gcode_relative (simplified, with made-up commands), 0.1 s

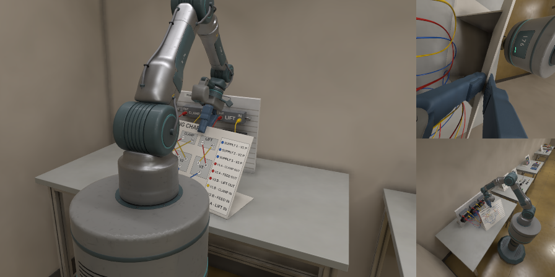R 483 87 249, -50 7 -86, -85 14 50, 2. Base. Camera -542 -455 593, 85 43 -31, 46 -89 3

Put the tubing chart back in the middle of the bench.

G91 G1 X0.0 Y0.0 Z0.0 A0.0 B0.0 C0.0 S26.2
